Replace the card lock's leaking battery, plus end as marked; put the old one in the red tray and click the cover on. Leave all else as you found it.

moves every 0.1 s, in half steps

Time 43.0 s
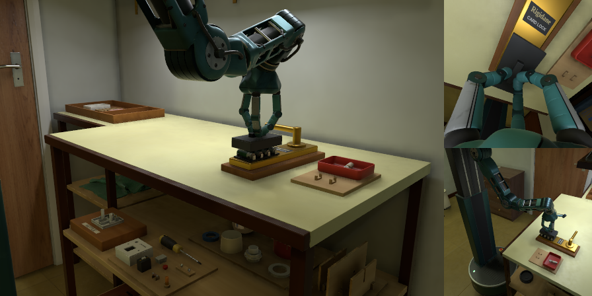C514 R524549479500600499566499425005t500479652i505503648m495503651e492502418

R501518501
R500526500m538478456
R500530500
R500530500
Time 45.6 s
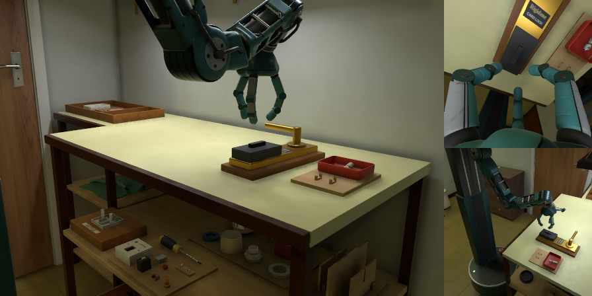C514 R522536476501600500566499425059t500457652i529517652m468518652e492502418

R495456491t500482500i518511500m484509500
R499480496t500482500i518510500m484509500
R500494500t500482500i517510500m484509500
Rt500483500i517510500m484509500
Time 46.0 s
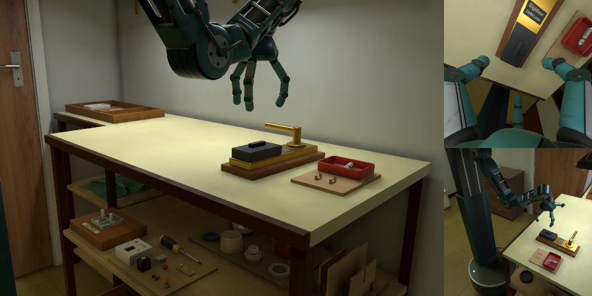C514 R522530475501600500566499425106t500434652i551529653m449529653e493502419

R500500500t500483500i516509500m484509500
Rt500491501i516509500m484509500
Rt500493500i512507500m488507500
hold
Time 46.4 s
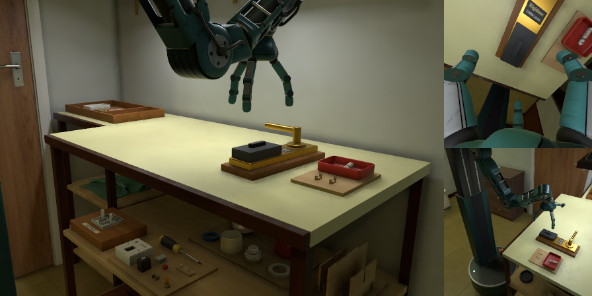C514 R522530475501600499566499425147t500418653i571541653m429541653e493502419

Ri502501500
hold
hold
hold
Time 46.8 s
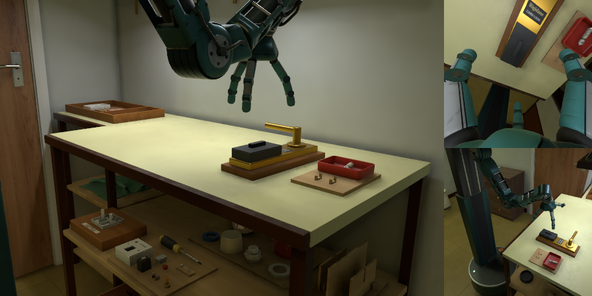C514 R522530475501600499566499425148t500415653i573542653m427542653e493502419

hold
hold
hold
hold
